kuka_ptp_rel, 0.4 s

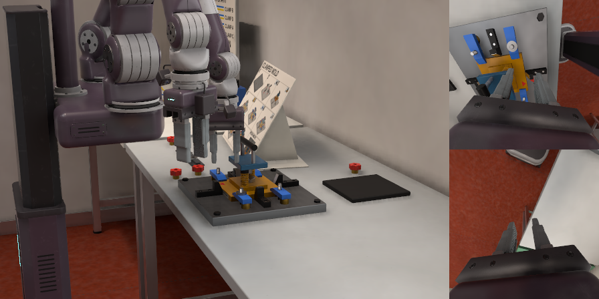R joints 80 6 19 123 0 31 -20, 108 -475 251, 0 0 -100, 87 49 0, 34. L joints -51 32 26 100 0 22 120, 296 -105 128, 1 -1 -100, -94 35 -1, 44. Torso joints 826. Base. Camera -238 -1699 592, 31 92 -26, 95 -32 -1

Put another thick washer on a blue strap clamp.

R: PTP_REL {A1 0.08, A2 0.13, A3 0.00, A4 -0.12, A5 0.04, A6 0.01, A7 -0.11}
L: PTP_REL {A1 12.92, A2 -8.31, A3 7.82, A4 13.95, A5 0.29, A6 -13.62, A7 -49.15}
